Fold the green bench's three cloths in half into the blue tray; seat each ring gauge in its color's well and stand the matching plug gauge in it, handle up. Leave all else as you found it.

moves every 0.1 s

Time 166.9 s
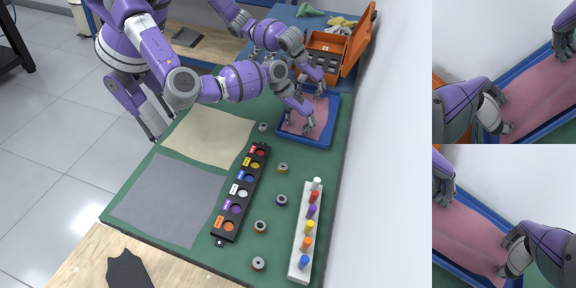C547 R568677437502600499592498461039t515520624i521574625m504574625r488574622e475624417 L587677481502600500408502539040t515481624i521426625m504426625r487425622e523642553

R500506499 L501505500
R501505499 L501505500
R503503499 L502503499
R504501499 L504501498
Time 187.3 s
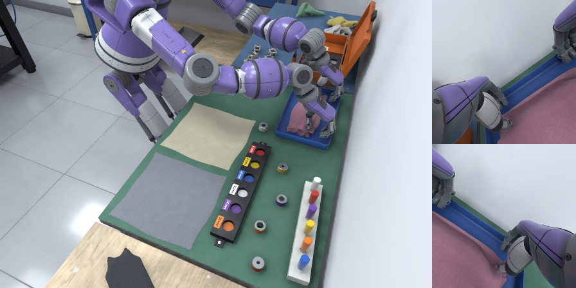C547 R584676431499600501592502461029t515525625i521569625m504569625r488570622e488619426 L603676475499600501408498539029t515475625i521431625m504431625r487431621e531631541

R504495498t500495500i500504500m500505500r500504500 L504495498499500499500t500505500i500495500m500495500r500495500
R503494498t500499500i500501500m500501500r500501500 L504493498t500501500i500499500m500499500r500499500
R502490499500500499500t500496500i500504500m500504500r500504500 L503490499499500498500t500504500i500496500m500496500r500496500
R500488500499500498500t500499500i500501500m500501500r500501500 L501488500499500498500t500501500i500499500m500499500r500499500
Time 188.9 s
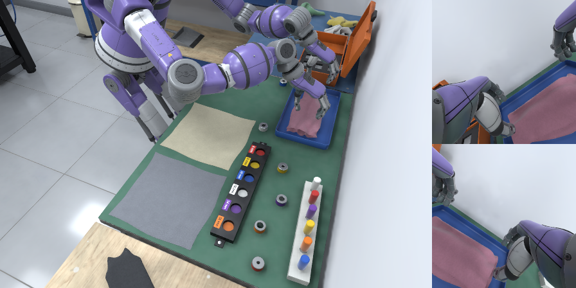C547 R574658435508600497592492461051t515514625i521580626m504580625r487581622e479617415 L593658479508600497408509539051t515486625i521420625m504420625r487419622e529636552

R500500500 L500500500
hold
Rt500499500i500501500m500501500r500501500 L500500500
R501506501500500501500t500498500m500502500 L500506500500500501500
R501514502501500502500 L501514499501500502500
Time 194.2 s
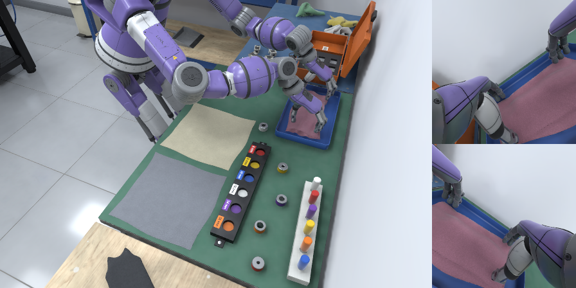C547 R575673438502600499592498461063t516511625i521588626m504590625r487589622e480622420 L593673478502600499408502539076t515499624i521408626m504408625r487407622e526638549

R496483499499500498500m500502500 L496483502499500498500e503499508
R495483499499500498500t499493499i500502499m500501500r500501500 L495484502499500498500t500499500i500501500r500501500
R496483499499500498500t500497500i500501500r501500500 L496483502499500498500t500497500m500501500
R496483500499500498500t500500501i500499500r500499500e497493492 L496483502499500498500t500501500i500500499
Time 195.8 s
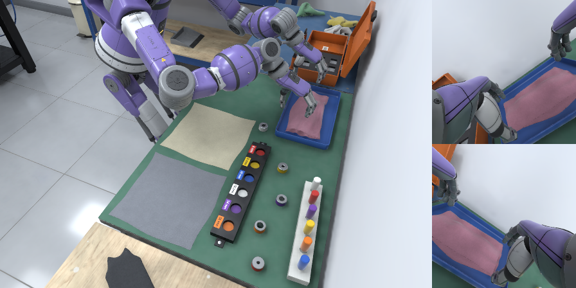C547 R563660441509600497592491461066t515506624i521587625m504589625r487589622e472620412 L582660484509600496409510539069t515495625i521411626m504411625r487411622e524641558

R474499511500500500500t500501500i500499500m500499500 L475499512t500501500i500499500m500501500
R473499512t500504500i500497500m500498500r500497500e486501492 L475499513t500496500i500502500m500502500r500503500
R473500512500500500500t500498500i500501500m500498500e487500493 L475499513500500500500t500499500i500502500m500502500
R474500511t500499500i500499500m500497500r500498500 L475500512t500497500i500502500m500501500r500502500
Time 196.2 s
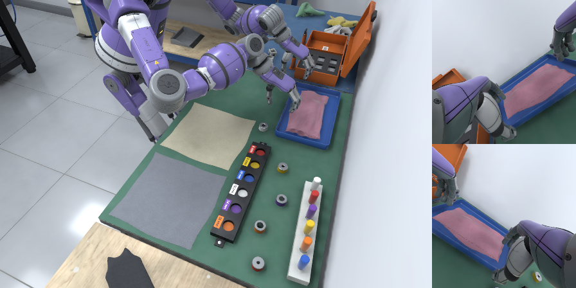C547 R552659445510599496591490461061t515509625i521584625m504586625r487586622e466621409 L571659489510599496409511539063t515492625i521414626m504414625r487414622e520644564

R474502511t500499500 L476502511t500500499i500501500m500502500
R476504510500501501500t500501500i500499500m500498500r500498500 L477504511501501501500t500498500i500501500m500501500r500502500
R478505510500501502500t500504500i500497500m500499500 L479505511t500494500i500504500m500503500e493504514
R477506510501501502500t500502500i500498500m500498500r500498500 L478505510501501502500t500498500m500503500r500502500e493503514
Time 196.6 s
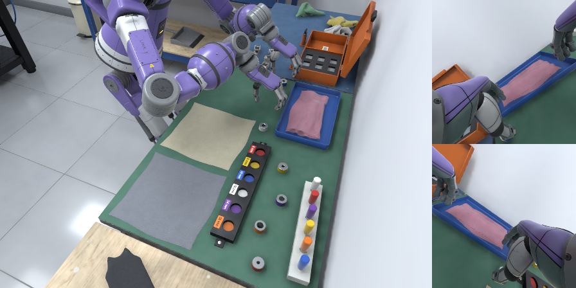C547 R543660449509600496591491460059t515510625i521583625m504584625r487584622e462623408 L563660493509600496409510540059t515489624i521415626m504415625r487415622e516647570

R477505510501501502500t500503500i500498500 L479506510501501502500t500496500i500502500m500502500
R478505510t500507500i500495500m500497500r500498500 L479505509501501502500t499500500i500502500m500502500r500502500
R477506510500501502500t500501500i500499500m500499500 L478506511501501502500t500497500m500501500
R478506509500501502500t500505500i500496500m500497500r500498500e493503499 L479505511t500493500i500504500m500502500r500502500
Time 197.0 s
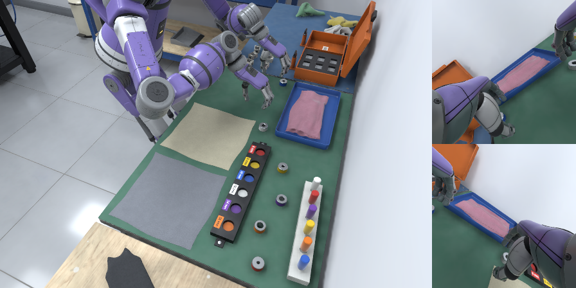C547 R532663454506600497591493458051t515515625i521580625m504582625r487582622e458625408 L552663498507600497409507542052t515486624i521419626m504418625r487418622e511648575

R480505509501501502500t500498500i500501500m500499500e494502499 L480505509501501501500t500499500i500501500m500501500
R483504507m500499500e495503500 L484505507501501501500t500502500
R488504505e496503500 L489503505m500501500r500501500
R492503503500501501500 L493502504500501501500
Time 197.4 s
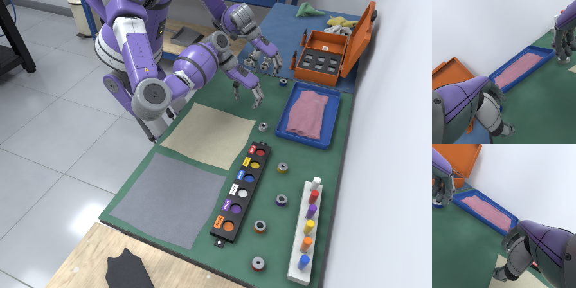C547 R525665456505600498590494458052t515514625i521580625m504581625r487581622e455626407 L546665501506600498410506543051t515486624i521420626m504419625r487419622e508649579

hold
R499500501 L499501501
hold
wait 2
B499498500
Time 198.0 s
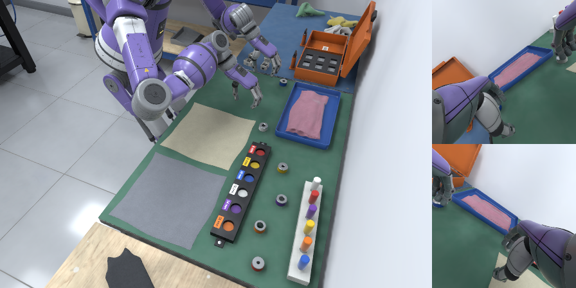C547 R525665457504600498590495457052t515513625i521580625m504581625r487581622e455626408 L545665501505600498410506543052t515486624i521420626m504419625r487419622e507649580

B497493500
B495487500
B494482500
B492477500
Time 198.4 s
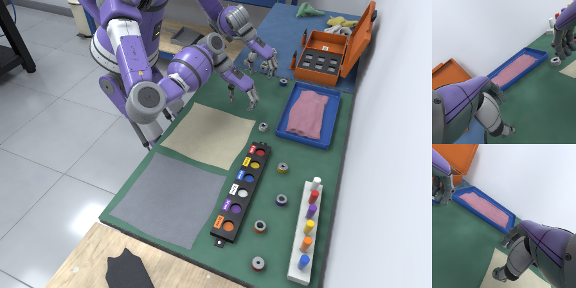C547 R521665452504600498590495457052t515513625i521580625m504581625r487581622e452626404 L541665496505600498410506543052t515486624i521420626m504419625r487419622e504649577

B491474500
B489469500
B488466500
B487464500
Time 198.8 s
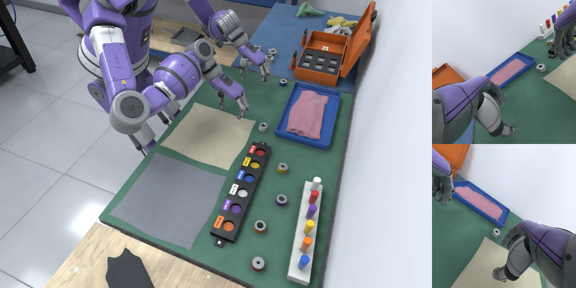C547 R511665442504600498590495457052t515513625i521580625m504581625r487581622e443626394 L532665486505600498410506543052t515486624i521420626m504419625r487419622e495649567

B487463500
B486462500
R500500500 B487462500
B487463500
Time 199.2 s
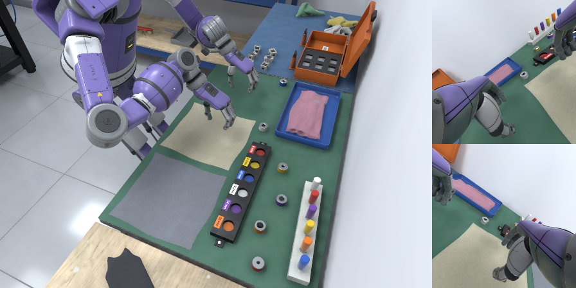C547 R500665430505600498590495457052t515513625i521580625m504581625r487581622e431627382 L520665474505600498410506543052t515486624i521420626m504419625r487419622e483649554

B488464500
B488467500
B489469500
B490473500
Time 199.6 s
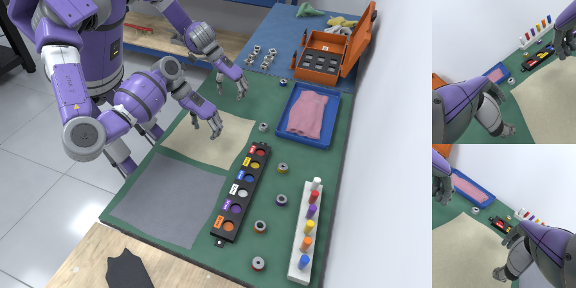C547 R490665419505600498590495457052t515513625i521580625m504581625r487581622e421627371 L510665463505600498410506543052t515486624i521420626m504419625r487419622e473649543

B492476500
B493480500
B495485500
B497491500
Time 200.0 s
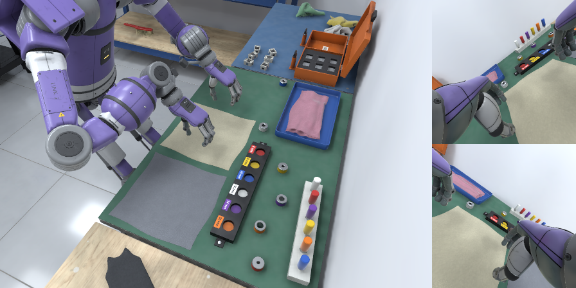C547 R484665413505600498590495457052t515513625i521580625m504581625r487581622e415627364 L505665457505600498410506543052t515486624i521420626m504419625r487419622e467649537

hold
hold
hold
hold
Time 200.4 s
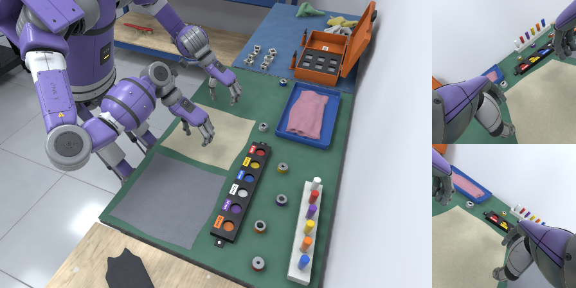C547 R484665413504600498590495457052t515513625i521580625m504581625r487581622e415627364 L505665457505600498410506543052t515486624i521420626m504419625r487419622e467649536

hold
R499507499 L499507499t500501500
R498514498500500501500t500499500i500501500 L499513498500500501500m500499500r500499500
R497517498 L498517497501500502500
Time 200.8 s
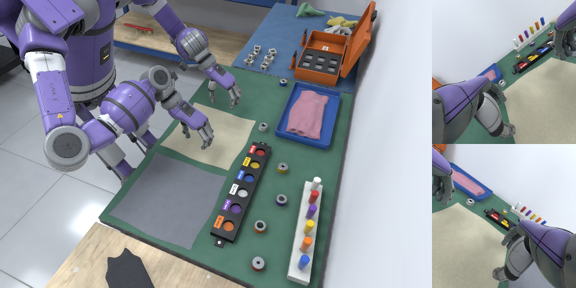C547 R484668412504600498590496457052t515513625i521580625m504581625r487581622e414627364 L505668456504600498410505543052t515487624i521420626m504419625r487419622e466650536

R497517497501500501500m500501500r500501500 L498517497t500501500i500499500
R497517497 L498517497500500501500
R497516498 L498515497500500501500
R498512499 L499512498
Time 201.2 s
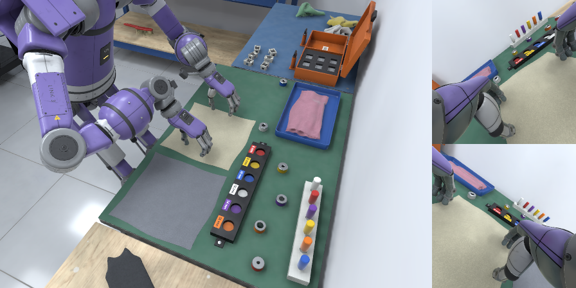C547 R483674411503600499590497457053t515513625i521581625m504581625r487582622e410629364 L504674455502600499410503543054t515487624i521419626m504419625r487418622e463651536

R500508500 L500508500
R500506500 L500506501
R500506500500500501500 L500506500
R500506500 L500506500
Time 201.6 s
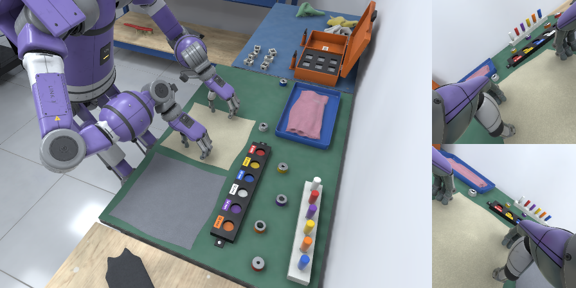C547 R482677411503600499590497457053t515513625i521581625m504581625r487582622e410630364 L504677455502600499410503543054t515487624i521419626m504419625r487418622e462652537

R500506500 L500506500
R500506500 L500506500
R500506500 L499505500
L499503500
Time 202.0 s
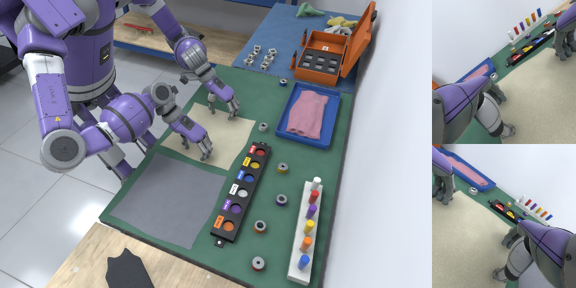C547 R483680411502600499590497457053t514513624i521581625m504581625r487582622e409631365 L504679455503600499410503543053t515487624i521419626m504419625r487418622e461652537

L500503500
hold
Rt501499500 Lt501501500
Rt501500500r500498500 Lt501500500r500502500
Rt501505500i500497500m500498500r500494500 Lt501495500i500503500m500501500r500506500
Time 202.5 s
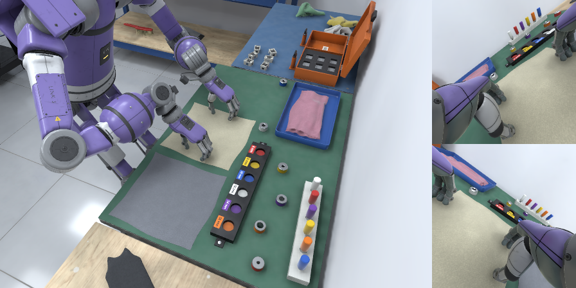C547 R483680411502600499590498457053t514513624i521581625m504581625r487582622e409631365 L504679455502600499410502543054t514487624i521419626m504419625r487419622e461652537

Rt501501500i500499500r500498500 Lt501490500i500505500m500503500
Rt501505500i500498500r500496500 Lt501487499i500507499m500504499
Rt501502500m500498500r500501500 Lt501487498i500506499m500504499r500502500
Rt501504500i500498500r500496500 Lt501487498i500504499m500504499r500503500
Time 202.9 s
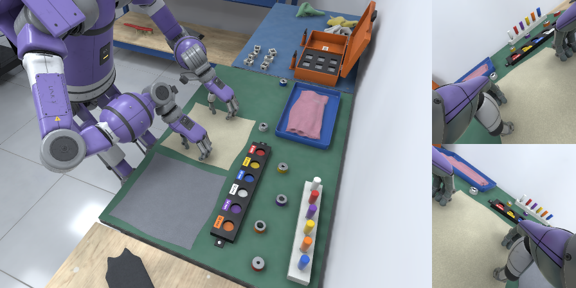C547 R482680411502600499590498457050t514514624i521579625m504579625r487578622e409631365 L503680455502600499410502543041t515480624i521427625m504423624r487425622e461652537

Rt501508500i500496500m500498500r500496500 Lt501492499i500502500m500503500r500504500
Rt501513498i500493499m500497499 Lt501496500r500504500
Rm500497499r500497500 Lt501498501i500500501
Rt501513498i500495499m500496499 Lt501499501i500499501r501500500
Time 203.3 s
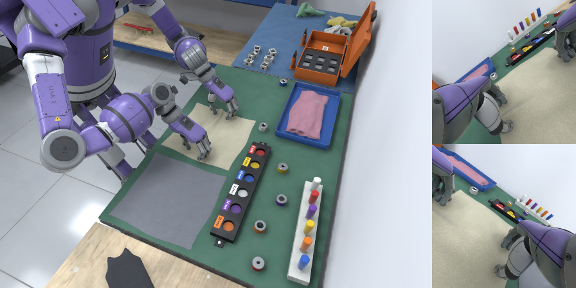C547 R482680412502600499590498457038t515521623i521572624m504576625r487573622e409631365 L504680455502600499410502543037t515479624i521427625m504425624r487429622e461652537

Ri500497500m500497500r500497500 Lt500502501i500498501m500499501r500497500
Rm500497500r500497500 Li500499500m500500501
Rt501506500i500498500r500497500
Rt501503500i500499500m500498500r500497500 Lm500501500r500499500
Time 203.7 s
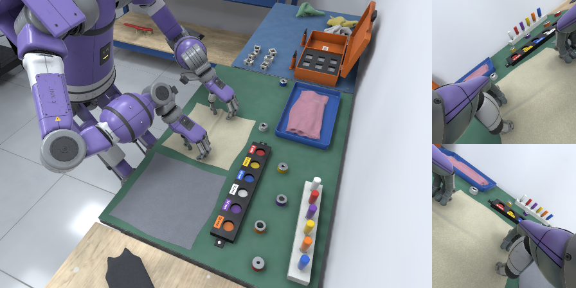C547 R482680412502600499590498457031t515525623i521569624m504572624r487569622e409631365 L504679455502600499410502543039t515479624i521426625m504425625r487426622e461652537

Rt501506500i500498500m500497500 Lt500498500i500502500r500503500
Rt501504500m500498500r500498500 Lt501494499i500504499m500502499r500506500
Rt500503500r500498500 Lt501489498i500506499m500503499
Rt500495501i500505501m500502501r500505500 Lt501488498i500505499
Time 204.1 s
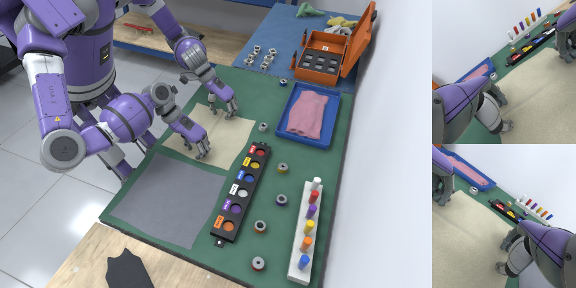C547 R482680412502600499590498457028t515525624i521567624m504570624r487567622e409631365 L504680455502600499410502543032t515476624i521431625m504428624r487431622e461652537

Rt500496501i500503501m500500501r500504500 Li500504500m500502500
Lt501491499i500503500m500502500r500502500
Rt500501500r500496500 Lt501493499i500503500m500503500
Rt501506499i500497499m500499499r500495500 Lt501493499i500503500m500503500r500503500
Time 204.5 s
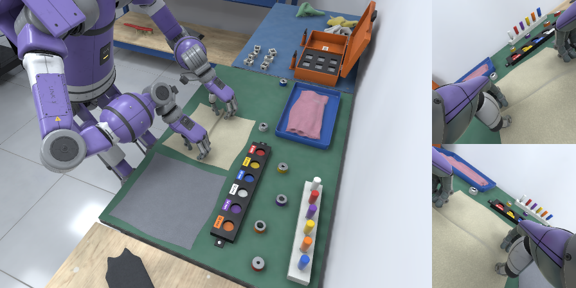C547 R483680411502600499590498457031t515524624i521570625m504570625r487569622e409631365 L504680455502600499410502543021t515469623i521435624m504430624r488433622e461652537

Rt501510498i500495499m500498499 Lm500503500r500503500
Rt501512498i500494499m500497499r500498500 Lt500499500r500503500
Lt499502501r500503500
Rt500496501i500502501m500500501r500501500 Li500499500r500501500
